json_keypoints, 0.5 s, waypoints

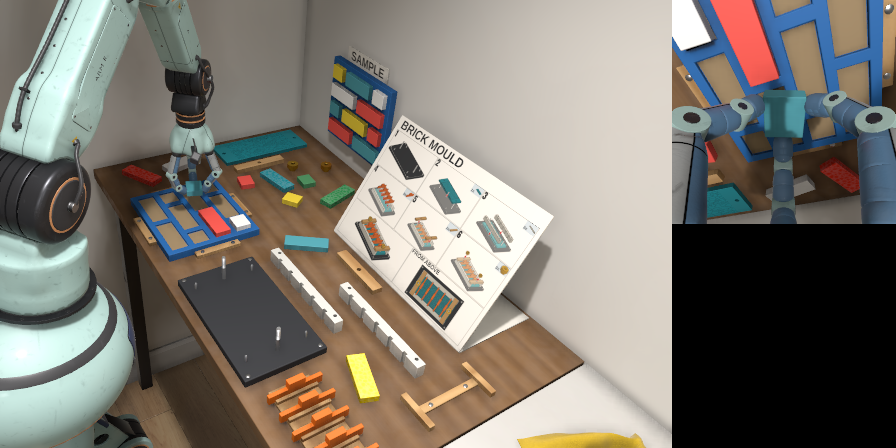R 336 293 87, 0 -1 -100, -67 74 -1, 37, tips 0 -26 147, 24 13 147, -22 12 146. Base. Camera -111 -809 844, 50 64 -58, 83 -56 9
{"arm": {"points": [335.9, 294.3, 207.4, 354.5, 272.0, 87.6, 316.7, 314.0, 87.2], "thumb": [0.0, -26.0, 146.6], "index": [23.7, 13.5, 146.5], "middle": [-22.5, 12.0, 146.3]}, "base": [0.0, 0.0, 0.000]}

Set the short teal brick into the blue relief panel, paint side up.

{"arm": {"points": [305.5, 363.9, 174.2, 323.3, 352.4, 54.3, 287.7, 373.7, 54.1], "thumb": [0.0, -22.5, 145.4], "index": [19.9, 9.8, 145.1], "middle": [-21.4, 11.9, 146.1]}, "base": [-0.1, -0.1, 0.000]}
